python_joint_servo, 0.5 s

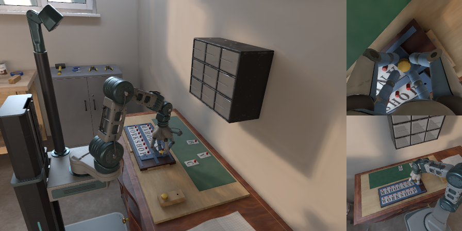R joints 56 -79 9 118 0 53 -159, 454 -8 60, 0 0 -100, -100 -4 0, 36, tips 0 -28 157, 28 0 158, 0 27 157, -27 0 157. Torso joints 511. Base. Camera 91 -989 775, 36 83 -43, 93 -37 4
arm.servo_j([0.977, -1.378, 0.162, 2.055, -0.005, 0.926, -2.773])
arm.gripper.move(0.036)
arm.move_thumb(0.000, -0.028, 0.157)
arm.move_index(0.028, 0.000, 0.158)
arm.move_middle(0.000, 0.027, 0.157)
arm.move_ring(-0.027, 0.000, 0.157)
torso.move(0.511)
base.move(0.000, 0.000, 0.000)

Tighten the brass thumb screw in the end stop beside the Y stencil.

arm.servo_j([0.976, -1.379, 0.164, 2.057, -0.004, 0.923, -2.823])
arm.gripper.move(0.027)
arm.move_thumb(0.000, -0.023, 0.157)
arm.move_index(0.022, 0.000, 0.157)
arm.move_middle(0.000, 0.022, 0.157)
arm.move_ring(-0.023, 0.000, 0.157)
